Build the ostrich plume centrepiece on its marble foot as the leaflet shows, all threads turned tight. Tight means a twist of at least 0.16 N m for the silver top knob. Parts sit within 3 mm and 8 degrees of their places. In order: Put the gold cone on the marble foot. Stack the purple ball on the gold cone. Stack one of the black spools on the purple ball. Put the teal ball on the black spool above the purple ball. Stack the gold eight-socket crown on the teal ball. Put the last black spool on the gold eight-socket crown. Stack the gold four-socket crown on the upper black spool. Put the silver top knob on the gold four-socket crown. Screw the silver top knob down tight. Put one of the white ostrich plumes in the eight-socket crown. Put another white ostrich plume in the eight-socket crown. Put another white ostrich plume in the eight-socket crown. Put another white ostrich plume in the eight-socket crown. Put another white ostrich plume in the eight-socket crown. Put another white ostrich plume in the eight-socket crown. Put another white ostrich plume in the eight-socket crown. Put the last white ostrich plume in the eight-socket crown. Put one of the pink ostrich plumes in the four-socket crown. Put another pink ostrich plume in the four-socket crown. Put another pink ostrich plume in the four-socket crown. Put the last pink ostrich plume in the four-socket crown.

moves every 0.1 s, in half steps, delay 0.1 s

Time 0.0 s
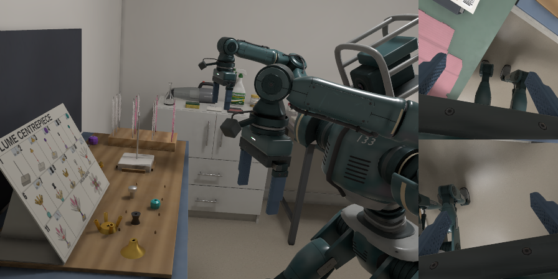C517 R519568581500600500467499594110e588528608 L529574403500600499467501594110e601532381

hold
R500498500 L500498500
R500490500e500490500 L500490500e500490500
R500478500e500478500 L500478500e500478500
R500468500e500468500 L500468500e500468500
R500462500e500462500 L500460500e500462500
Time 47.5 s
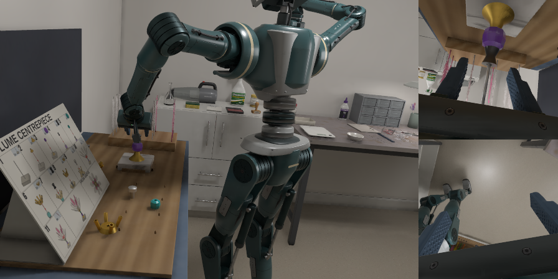C517 R606513710500600501575499566110e657473657 L448598558499567574400500498054e480505477

L544506394489498497500
L544518391475494494500
L546528390466492491500
L544532388459490490500
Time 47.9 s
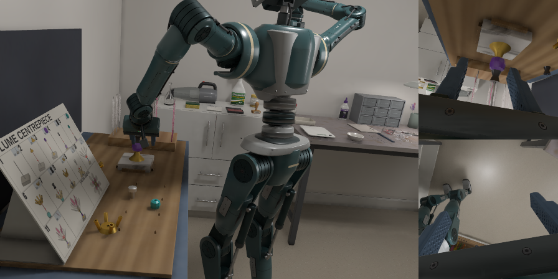C517 R606513710500600501575499566110e657473657 L458601535499578563400503494054e490495475

L543536387455488491500
L542540388452486491500
L540544390449486491500
L540548393449486494500
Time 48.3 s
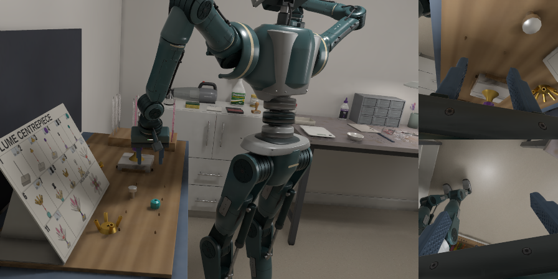C517 R606513710500600501575499566110e657473657 L467610510500595531402506482054e484485481

L536552403452486497500
L530550420458486497500
L519540451472490497500
L510530476486496500500
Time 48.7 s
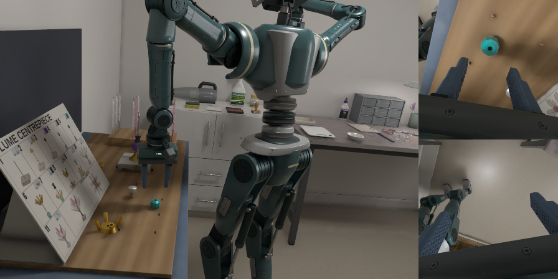C517 R606513710500600501575499566110e657473656 L473620493501600502404501472054e469490490

L504516490
hold
hold
hold
L500524500
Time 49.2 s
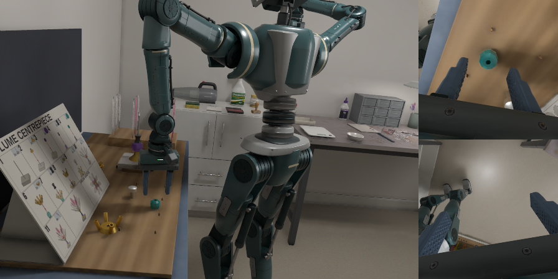C517 R606513710500600501575499566110e657473657 L474622492500600500404500471054e468492490

L501546499
L500550500
L499540499
L500524500
